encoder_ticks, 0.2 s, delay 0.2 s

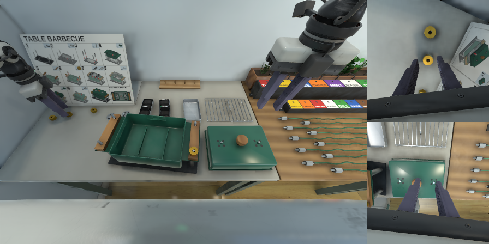R joints 125 55 -111 113 -69 90 61, 400 -249 1014, 0 0 -100, -11 -99 0, 36. L joints 82 57 -90 50 -90 83 113, 527 545 838, 0 0 -100, 87 49 0, 44. Torso joints 335. Base. Head 0 55. Camera 142 0 1294, 57 0 -82, 0 -100 0
3474,2669,781,3339,1266,3072,2745,36,2984,2692,1029,2616,1028,2991,3332,44,335,0,0,2048,2048,2674

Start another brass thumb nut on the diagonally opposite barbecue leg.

3473,2669,781,3339,1266,3071,2745,36,2966,2682,999,2599,1051,2949,3327,4,336,0,0,2048,2047,2674
